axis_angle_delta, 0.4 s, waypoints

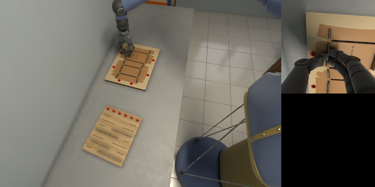R 822 -558 41, 1 0 -100, -100 9 -1, 0, tips 0 -11 176, 15 9 177, -15 9 177. Base. Camera 495 257 904, 14 -48 -86, -97 -22 -4

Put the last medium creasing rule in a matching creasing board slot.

position: 0.0 0.0 0.4; gripper: 0.5; thumb: 0.0 -0.4 0.0; index: 0.0 0.4 0.0; middle: 0.0 0.4 0.0
base: 0.0 0.0 0.0
